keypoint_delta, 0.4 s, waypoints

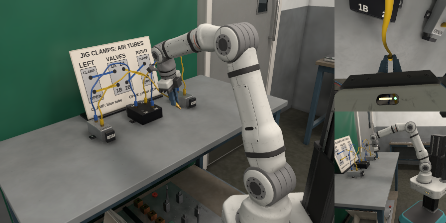R 16 488 1119, 18 97 13, 50 -20 84, 12. Base. Camera 598, -1 43 90, 100 3 0

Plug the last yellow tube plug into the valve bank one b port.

R470501469405474581403483552 B500500500
